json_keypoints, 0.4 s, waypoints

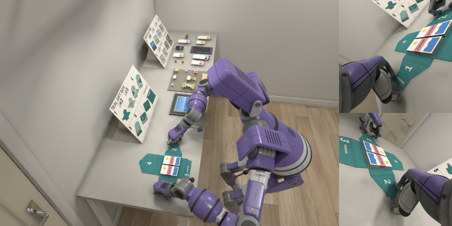R 476 -54 -1, 16 -3 -99, 83 54 12, 11, tips 14 28 107, 18 65 108, 6 43 74, -10 40 66. L 522 270 -1, 16 4 -99, -85 52 -11, 11, tips 14 -28 107, 18 -65 108, 7 -43 74, -10 -40 66. Base. Camera 398 848 1163, 8 -70 -71, -100 -7 -4
{"right": {"points": [457.0, -50.5, 117.3, 462.8, -62.1, -3.0, 488.6, -45.5, 0.6], "thumb": [14.1, 28.0, 107.3], "index": [17.5, 64.6, 107.8], "middle": [5.8, 43.4, 74.3], "ring": [-10.1, 40.4, 65.7]}, "left": {"points": [503.1, 265.2, 117.1, 508.8, 277.9, -3.0, 534.7, 261.9, 0.4], "thumb": [14.2, -28.2, 107.1], "index": [17.9, -64.6, 107.8], "middle": [6.5, -43.0, 73.8], "ring": [-10.1, -40.2, 66.1]}, "base": [0.0, 0.0, 0.000]}

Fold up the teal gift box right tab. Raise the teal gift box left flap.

{"right": {"points": [460.6, -43.8, 118.2, 463.3, -56.9, -2.0, 488.0, -41.0, 0.5], "thumb": [20.8, 30.2, 105.8], "index": [18.1, 64.5, 108.0], "middle": [5.5, 43.5, 74.1], "ring": [-10.2, 39.7, 66.6]}, "left": {"points": [502.9, 263.3, 116.2, 508.9, 275.2, -4.0, 534.0, 259.7, -0.6], "thumb": [19.2, -28.2, 107.1], "index": [17.7, -64.6, 107.2], "middle": [6.5, -43.0, 73.9], "ring": [-10.1, -40.2, 66.9]}, "base": [0.1, -0.1, 0.000]}
